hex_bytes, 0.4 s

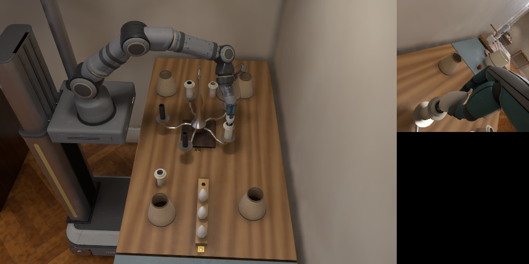R 123 930 899, 2 100 -1, 14 -1 -99, 14, tips 13 21 105, 12 57 105, 5 38 58. Base. Camera 1165, 0 76 65, 100 -1 0

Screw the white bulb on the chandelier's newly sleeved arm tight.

800800800800800800CB375280C8008A07ED801800800800800800800
